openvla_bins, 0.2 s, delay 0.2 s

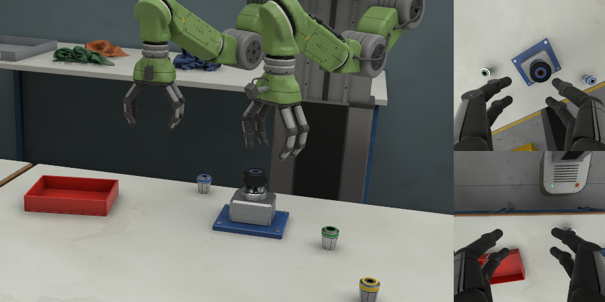R -168 -71 1534, -5 95 30, 98 11 -18, 80, tips 18 -51 147, 18 44 147, -18 44 147, -18 -44 147. L 92 -9 1316, -5 95 29, -72 -24 65, 66, tips 18 45 146, 18 -37 147, -18 -37 147, -18 37 147. Base. Camera 544, 5 -95 -30

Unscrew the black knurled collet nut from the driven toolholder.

126 129 109 128 128 128 115 128 132 128 128 126 128 128 126 128 128 130 128 122 128 129 127 152 136 99 128 127 128 128 131 127 128 131 127 128 125 127 128 128 128
